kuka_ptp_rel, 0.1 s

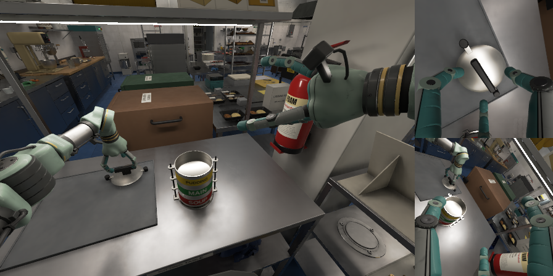R joints 111 70 -53 144 -120 87 -75, 398 -201 450, 82 44 -36, 55 -79 27, 142, tips 0 -82 147, 71 41 147, -71 41 147. L joints 87 20 -85 41 -130 99 -2, 706 248 89, 16 2 -99, 98 13 16, 84, tips 0 51 147, 42 -24 147, -43 -25 147. Torso joints 375. Base. Camera 114 -18 570, 82 -16 -55, -19 -98 0

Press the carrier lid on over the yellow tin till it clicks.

L: PTP_REL {A1 -0.19, A2 -0.21, A3 0.04, A4 -0.46, A5 0.04, A6 -0.27, A7 -0.12}
L: GRIP(62.3)
L: SET_thumb({thumb_x 0.0, thumb_y -2.4, thumb_z 0.0})
L: SET_index({index_x -2.3, index_y 1.4, index_z 0.0})
L: SET_middle({middle_x 1.9, middle_y 1.1, middle_z 0.0})
